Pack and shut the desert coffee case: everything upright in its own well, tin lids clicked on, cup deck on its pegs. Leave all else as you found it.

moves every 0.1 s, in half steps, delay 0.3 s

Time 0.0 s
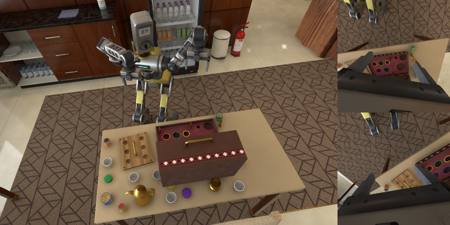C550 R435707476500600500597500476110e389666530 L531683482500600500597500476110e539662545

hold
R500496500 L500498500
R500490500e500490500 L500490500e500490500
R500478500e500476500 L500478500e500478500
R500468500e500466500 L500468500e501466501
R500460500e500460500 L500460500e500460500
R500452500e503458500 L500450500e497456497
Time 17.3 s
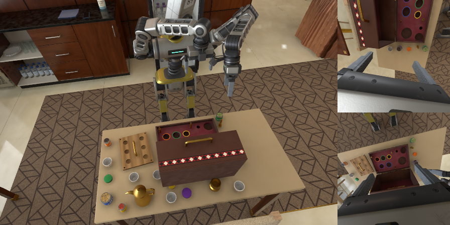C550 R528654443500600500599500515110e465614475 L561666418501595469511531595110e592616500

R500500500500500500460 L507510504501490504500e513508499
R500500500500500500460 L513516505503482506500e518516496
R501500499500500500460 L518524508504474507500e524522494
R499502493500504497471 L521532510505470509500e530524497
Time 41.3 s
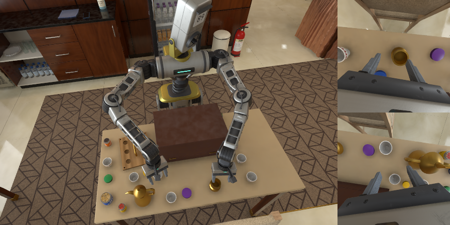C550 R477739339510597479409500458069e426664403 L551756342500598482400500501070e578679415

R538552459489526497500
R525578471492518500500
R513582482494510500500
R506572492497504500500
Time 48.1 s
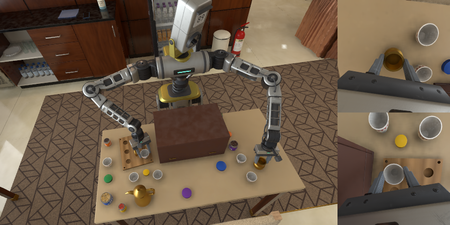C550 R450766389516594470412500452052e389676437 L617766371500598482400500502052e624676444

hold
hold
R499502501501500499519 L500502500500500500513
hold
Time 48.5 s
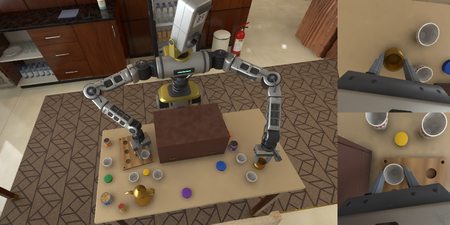C550 R450768389516594469412500452052e389677436 L617766371500598482400500502051e624676444

hold
hold
R500492500 L501494501
R500480500 L501480501
R499458493 L497458503
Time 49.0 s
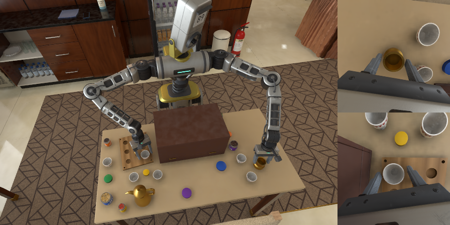C550 R450768389517594470412500452071e389677436 L617766371500598482400500502064e624676444

R498436483501498501500 L490436510494500500500
R492424466503496503500 L483418517489498500500
R489420450503496503500 L477408525484496501500
R490422435506498503500 L471404528482494501500
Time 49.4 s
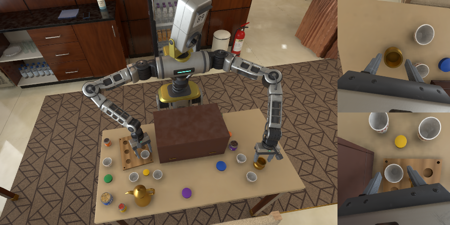C550 R449762388517594470412500452071e388676438 L617759372500598482400500502064e625674445

R498428425506500503500 L470404529480494499500
R518448420504504502500e536478439 L470406529479494501500
R542476419503512503500e553482419 L470410529480494499500
R563502424501520501500e564490414 L472420526483496500500
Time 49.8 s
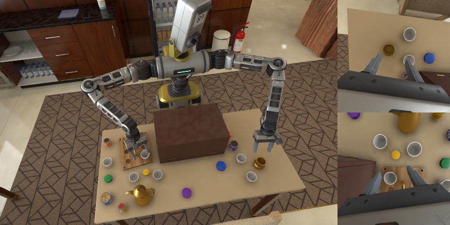C550 R448745376515595473413500450071e388671438 L611739377501595469400500499064e632666457

R575524434497524500500e570502420 L478436521486496500500
R581536443496526498500e580506424 L484452515490498501500
R583540448497528500500e584516431 L488466511493498501500e504502518
R585538450497530500500e588524439 L494482506e503492511
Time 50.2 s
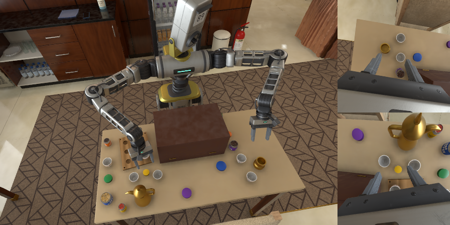C550 R460742358511596473408500462071e402668418 L605719384503589455400500494064e636662472

R586540454496530498500e593524444 L499492501e501490504
R586542457496530498500
R587540458494530500500 L500500500500500500500
R587538461496530501500
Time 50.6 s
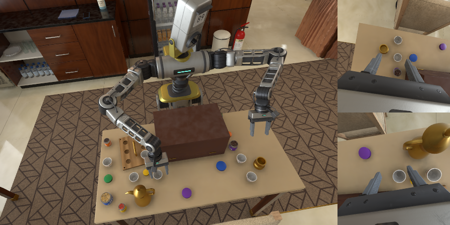C550 R478750347506595470402500482071e422672404 L603714385503587452400500493064e637661474

R584536461497530500500
R576532467497528500500
R563528473497524500500
R547520480497518500500
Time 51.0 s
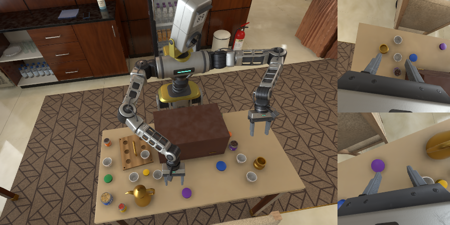C550 R495757339499595468400500502071e439678399 L603714385503587452400500493064e637661474

R529512487497512500500
R514508492497506500500
hold
R501502499
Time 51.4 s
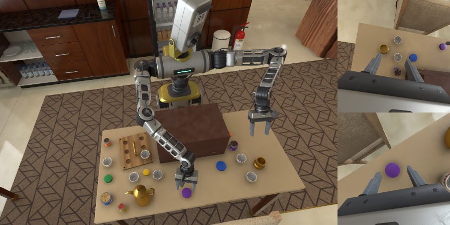C550 R508763334494594467402500519071e463686399 L603714385503587452400500493064e637661474

hold
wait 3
R500508500
R500518500
R501532499
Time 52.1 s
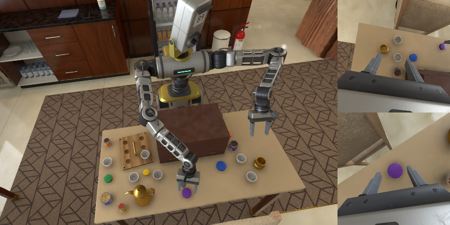C550 R509763333493594467402500519071e464686399 L603714385503587452400500494064e637661474

R500540497
R500540500
R500532500
R500522500
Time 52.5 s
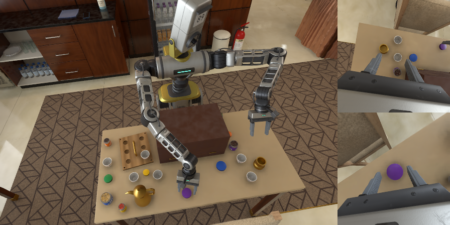C550 R509770333493594467402500519071e467690400 L603714385503587452400500493064e637661474

R500514500
R500508500
hold
hold
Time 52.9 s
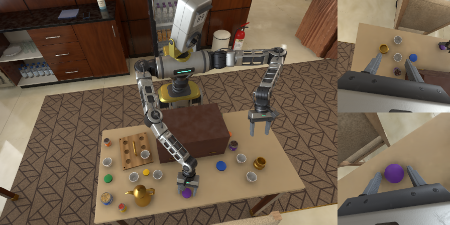C550 R509775333493594467402500520071e470694402 L603714385503587452400500493064e637661474

hold
R500500500
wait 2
R500500500500500500460
R500500500500500500460
R500500500500500500460
R500500500500500500490
R500494500500500500490
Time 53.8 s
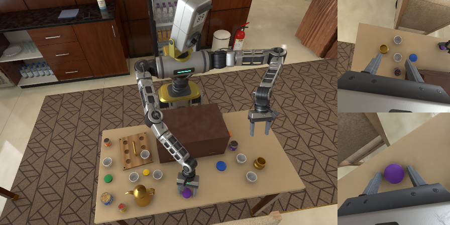C550 R509775333493594466402500519052e470694402 L603714385503587452400500493064e637661474

R500480500500500500490
R493460501
R479440507
R459430515
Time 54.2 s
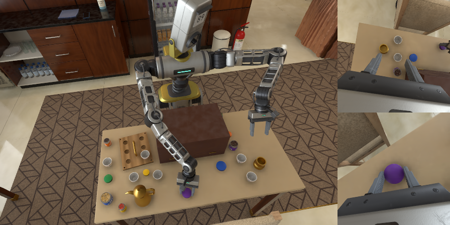C550 R509773333494594466402500519052e469693402 L603714385503587452400500493064e637661474

R437434524
R420444532
R411454535501502501500e395452509
R406464534e401460517
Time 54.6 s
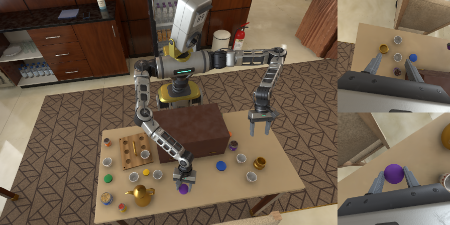C550 R501760336494594466402500519052e452682398 L603714385503587452400500494064e637661474

R403472534e403466526
R402478533
R399482530
R396490524
